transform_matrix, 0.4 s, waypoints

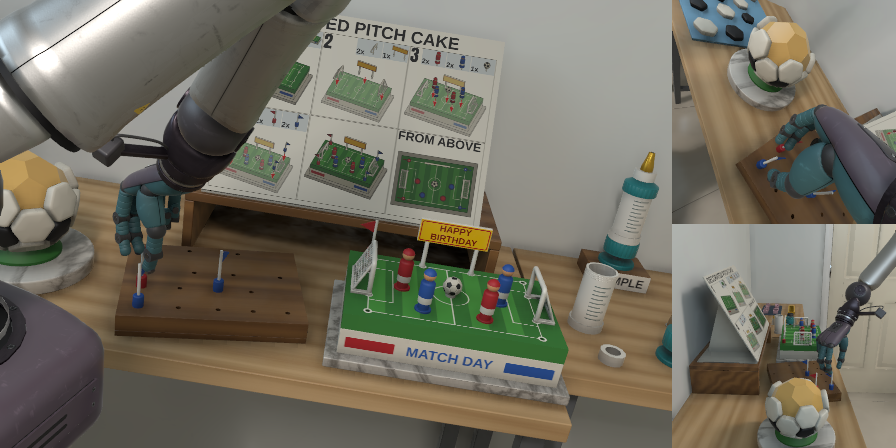R 447 68 106, -3 2 -100, 55 83 0, 33, tips 15 23 125, 24 71 126, 6 70 125, -10 40 66, -21 39 59. Camera -269 -376 540, 88 25 -40, 34 -93 15
matrix: -0.833 0.553 -0.028 0.447 0.552 0.833 0.020 0.068 0.035 0.001 -0.999 0.106; gripper: 0.033; thumb: 0.015 0.023 0.125; index: 0.024 0.071 0.126; middle: 0.006 0.070 0.125; ring: -0.010 0.040 0.066; little: -0.021 0.039 0.059

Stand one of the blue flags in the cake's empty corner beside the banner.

matrix: -0.838 0.545 -0.030 0.448 0.545 0.838 0.020 0.069 0.036 0.000 -0.999 0.085; gripper: 0.023; thumb: 0.015 0.029 0.125; index: 0.024 0.065 0.126; middle: 0.006 0.065 0.125; ring: -0.010 0.041 0.065; little: -0.021 0.039 0.060
